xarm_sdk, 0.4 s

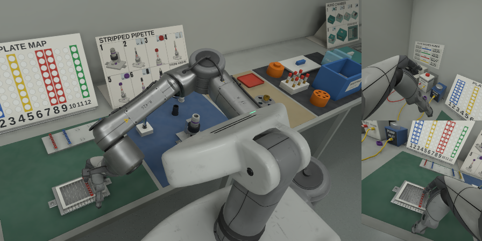R 450 135 52, -11 30 -95, 99 -2 -12, 65, tips 10 -4 133, 16 106 135, 7 47 80, -11 44 71. L 476 394 390, 77 -14 -62, -40 -86 -31, 104, tips 9 10 133, 25 -112 135, 6 -113 135, -11 -113 131. Base. Camera -60 221 765, 61 -45 -65, -51 -85 11
right.set_servo_cartesian([449.7, 134.7, 51.5, -172.7, -17.3, 86.7])
right.set_gripper_position(532)
right.move_thumb(9.6, -4.5, 133.3)
right.move_index(15.8, 106.5, 135.5)
right.move_middle(6.6, 46.7, 80.1)
right.move_ring(-10.7, 43.7, 71.0)
left.set_servo_cartesian([475.6, 394.1, 390.1, -153.3, -46.0, -44.9])
left.set_gripper_position(850)
left.move_thumb(8.8, 9.9, 133.1)
left.move_index(24.9, -112.5, 134.8)
left.move_middle(6.5, -112.5, 135.3)
left.move_ring(-11.4, -113.2, 131.3)
base.move(0.0, 0.0, 0.0)

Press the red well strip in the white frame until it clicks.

right.set_servo_cartesian([439.6, 134.6, 43.3, -171.6, -16.2, 86.6])
right.set_gripper_position(531)
right.move_thumb(9.8, -4.4, 133.3)
right.move_middle(6.6, 46.7, 79.9)
right.move_ring(-10.6, 43.7, 71.1)
left.set_servo_cartesian([475.7, 394.1, 390.1, -153.2, -46.0, -45.0])
base.move(0.3, 0.2, 0.0)
